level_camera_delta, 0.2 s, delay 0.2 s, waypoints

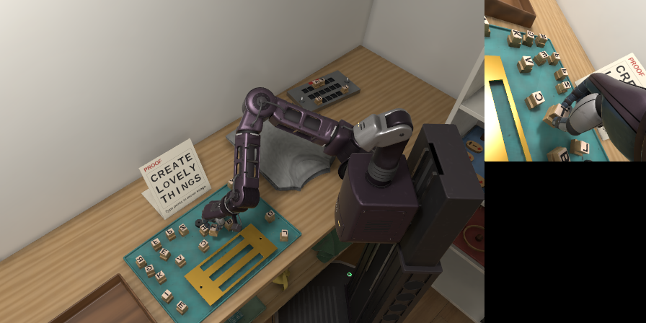R -82 1161 717, 0 100 0, -97 0 23, 6, tips 13 26 104, 13 52 105, 5 37 55, -9 34 49, -18 34 45. Base. Camera 1246, 0 76 65, 100 -1 0

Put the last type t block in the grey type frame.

R506491537501500500494t501508498i501493497m500500500r500500500l500501499 B500500500
